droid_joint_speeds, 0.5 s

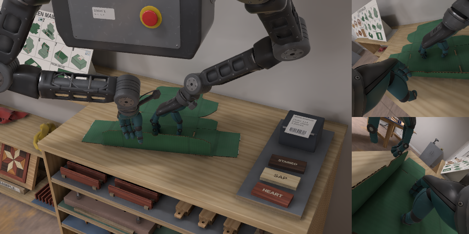R joints 46 20 -107 80 70 -21 -33, 312 44 17, 0 1 -100, -6 100 1, 63, tips 16 8 124, 21 87 126, 4 84 125, -12 86 122. L joints -14 35 -68 120 -26 -87 115, 159 93 87, -10 -21 -97, -77 -60 21, 42, tips 16 -26 123, 21 -85 126, 4 -79 125, -12 -82 122. Torso joints 715. Base. Camera -904 -357 897, 81 24 -54, 28 -96 -2

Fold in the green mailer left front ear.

[0.00, 0.00, 0.00, 0.00, 0.00, 0.00, 0.00, 0.36, 0.000, 0.000, 0.000, 0.000, 0.000, 0.000, 0.000, 0.000, 0.000, 0.000, 0.000, 0.000, -0.05, 0.25, -0.29, 0.07, -0.59, -0.06, -0.14, 0.51, -0.004, 0.044, 0.008, 0.000, -0.001, -0.001, 0.000, -0.003, 0.002, 0.000, 0.007, 0.000, 0.000, 0.000, 0.000, 0.000]
